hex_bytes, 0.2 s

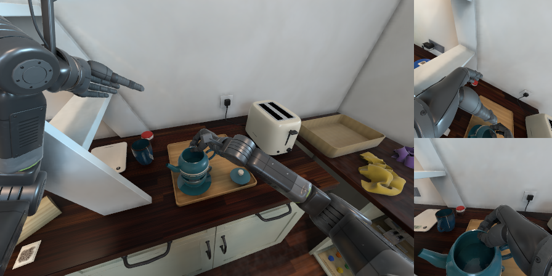R -56 407 454, -66 73 16, -9 -29 95, 0, tips 14 38 124, 20 50 124, 4 53 125, -13 51 122, -28 49 110. L -207 141 401, 56 55 63, 78 -9 -62, 96, tips 15 12 123, 21 -106 124, 4 -106 125, -13 -107 122, -28 -104 102. Base. Head -4 38. Camera 562, 0 62 78, 100 0 0

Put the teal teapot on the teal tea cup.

7CC7E884882A7E1843FFF8008008008008008008008008008008008008008008007FF8047FC800800800000800800800800800800800800800800800800800800800800800800800800
